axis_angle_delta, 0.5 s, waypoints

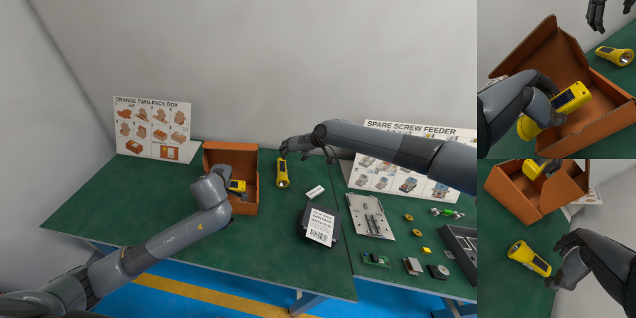R 709 -129 945, 37 -6 -93, 14 99 -1, 60, tips 16 9 123, 27 85 125, 6 85 125, -16 85 121. L 533 122 932, 25 2 -97, -97 -8 -25, 36, tips 17 -19 123, 26 -72 125, 6 -72 125, -15 -72 121. Base. Head 9 43. Camera 132 12 1442, 72 12 -68, 16 -99 0

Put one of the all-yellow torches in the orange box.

right position: 2.8 2.7 -2.8; rotation: 0.03 -0.02 1.00 9.1; gripper: 6.0; thumb: 0.0 0.0 0.0; index: 0.0 0.0 0.0; middle: 0.0 0.0 0.0; ring: 0.0 0.0 0.0
left position: 5.7 -1.4 -5.8; rotation: 0.07 -1.00 -0.02 13.1; gripper: 2.2; thumb: 0.2 -2.3 -0.6; index: -0.1 1.3 -0.3; middle: 0.0 0.7 -0.2; ring: 0.0 0.4 -0.1
base: 0.0 0.0 0.1
head: 0.2 0.0
